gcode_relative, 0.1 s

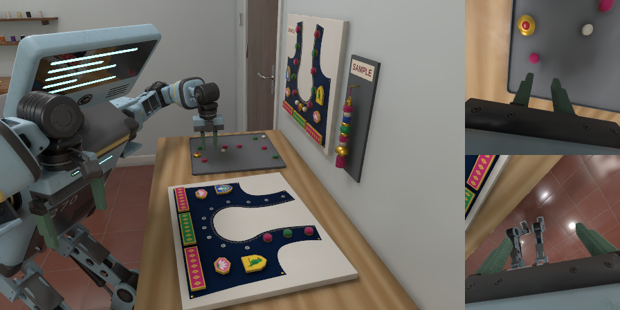R 357 -213 218, 0 0 -100, 0 -100 0, 110. L 309 466 76, 0 0 -100, 87 50 0, 32. Base. Camera 811 -576 590, -33 84 -43, 93 36 -1

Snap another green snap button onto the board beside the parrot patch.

T2 G91 G1 X-15.5 Y17.8 Z-4.9
